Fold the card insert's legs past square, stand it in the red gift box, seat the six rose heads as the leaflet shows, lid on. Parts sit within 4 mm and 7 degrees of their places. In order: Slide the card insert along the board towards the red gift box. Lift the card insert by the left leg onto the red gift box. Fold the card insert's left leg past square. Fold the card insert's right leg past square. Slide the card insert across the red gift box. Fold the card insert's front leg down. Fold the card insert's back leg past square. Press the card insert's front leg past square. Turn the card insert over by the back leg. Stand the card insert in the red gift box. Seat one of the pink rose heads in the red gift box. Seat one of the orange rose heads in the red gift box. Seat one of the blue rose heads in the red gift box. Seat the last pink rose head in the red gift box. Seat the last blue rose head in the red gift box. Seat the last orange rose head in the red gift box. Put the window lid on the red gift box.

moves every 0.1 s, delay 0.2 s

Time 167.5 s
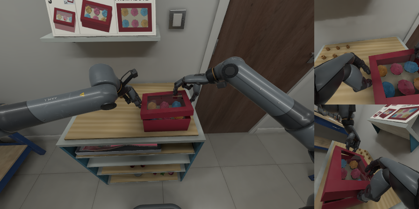C545 R532588357472596494418479553064t518508624i527588625m506588625r487540566e614571277 L479595349547587489528473408005t516469623i525439625m506456575r487460566e387554279 E498545

R502510495504501505500 L509503495503500503500i500502499
R500508493507501503500t504510500 L507506494506500502500t504500500
R498508492508500502500t504509500 L505509493508501500500
R497509493507500501500 L504511493507501499500
R497511495504500501500 L504512495505500499500t502498500i500503499
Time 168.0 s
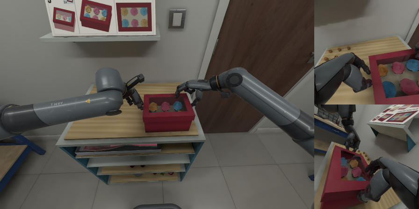C545 R534593355466594501419470551064t518508624i527588625m506588625r487540566e617573270 L481596347541591495530481406005t516469623i525439625m506456575r487460566e388554282 E498545

R497511497502500501500t504508500 L504512498t501494499i499507498m500500498r500500498
R497509498 L503510500t502489497i499511496m500500497r500500497
L503504500500501500500
R497502498 Lt501494499i499507498m500500497r500500497
R497502499t504508500 L504500498t499508503i500493503m500500503r500500503
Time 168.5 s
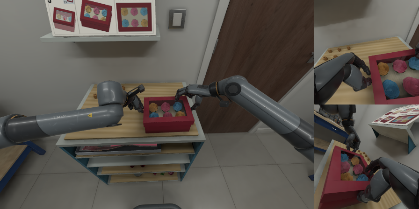C545 R534598354465593507419466549065t517506624i527588625m506588625r487540566e618575266 L481602346541591501530487406000t517462622i524444623m506456572r487459564e387558279 E498545

Li501491503
R503499499 L498500498t499514502i501483503
R514493500m500500499 L487499498t500516500i502478501
R529486502t502507500 L478496499502504500500t500522499i502475499e484485479
R541480502t498498500 L476491501506509500500t500520500i501484499
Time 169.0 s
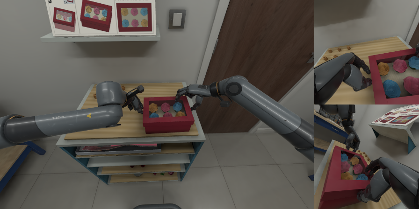C545 R535597354465593506419466549062t520510624i527588625m506588625r487540566e618575266 L480602346541591500529487405008t516469624i525434626m506456575r487460567e387558279 E498545

R547477502t496493500m500500501 L478489502509513501500t500518500i501488499
R549477503t497492500m500500501 L480489502509514501500t500517500i501489500
R549478504 L480489503509514501500t500517500i501486500
R549478504 L480489503509514501500t500517498i501487500
R539482502t499499500 L479488503510514501500t500512498i501489499
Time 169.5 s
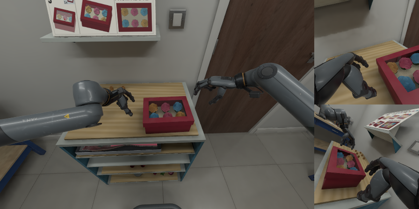C545 R555587355465593507420466549064t518508624i527588625m506588625r487540566e622570260 L469597347541591503513498401045t517495624i527411625m506456575r487459567e379550266 E498545

R519491500 L479489503509514501500
L479489503509514501500
L479489503510514501500
L484492502508511501500
L492496501
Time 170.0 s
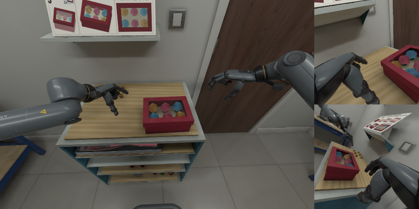C545 R570580356464593507420466549066t517505624i527588625m506588625r487540566e623568259 L458592348541591508487514402071t516513622i529395624m506456575r487459567e375539254 E498545

hold
hold
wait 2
L500499500
hold
hold
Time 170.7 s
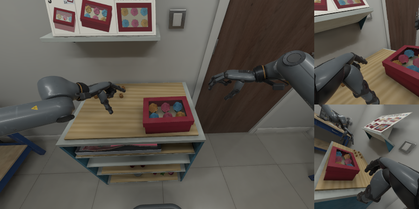C545 R570581356465593506420466549066t517505624i527588625m506588625r487540566e623568259 L454590349541591510477521405071t516513622i529395624m506456575r487459567e375536250 E498545

hold
hold
hold
hold
hold
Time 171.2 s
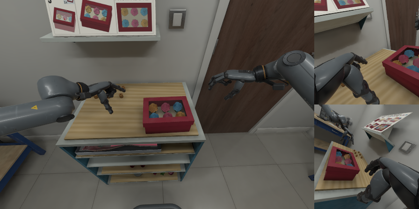C545 R570581356465593506420466549066t517505624i527588625m506588625r487540566e623568259 L454589349541591510477521405071t516513622i529395624m506456575r487459567e375536250 E498545

hold
hold
hold
